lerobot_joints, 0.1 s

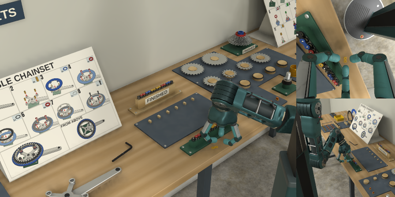R joints -87 -7 121 -44 -112 -102, 162 237 20, 0 0 -100, -99 15 0, 27, tips 0 -24 136, 18 10 137, -18 10 137. Torso joints 749. Base. Camera -808 364 843, 82 9 -56, 9 -100 -3
{"j1.pos": -87.2, "j2.pos": -6.7, "j3.pos": 121.3, "j4.pos": -43.6, "j5.pos": -112.1, "j6.pos": -102.3, "grip.pos": 18, "thumb_x.pos": 0.0, "thumb_y.pos": -24.4, "thumb_z.pos": 136.5, "index_x.pos": 17.6, "index_y.pos": 10.2, "index_z.pos": 136.6, "middle_x.pos": -17.6, "middle_y.pos": 10.1, "middle_z.pos": 136.7, "t1.pos": 748.8, "forward.pos": 0.0, "left.pos": 0.0, "turn_left.pos": 0.0}

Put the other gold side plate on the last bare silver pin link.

{"j1.pos": -87.1, "j2.pos": -6.3, "j3.pos": 118.8, "j4.pos": -43.6, "j5.pos": -113.0, "j6.pos": -98.0, "grip.pos": 16, "thumb_x.pos": 0.0, "thumb_y.pos": -22.4, "thumb_z.pos": 136.5, "index_x.pos": 17.0, "index_y.pos": 9.6, "index_z.pos": 136.7, "middle_x.pos": -16.9, "middle_y.pos": 9.7, "middle_z.pos": 136.7, "t1.pos": 748.8, "forward.pos": -0.3, "left.pos": 0.0, "turn_left.pos": 0.0}
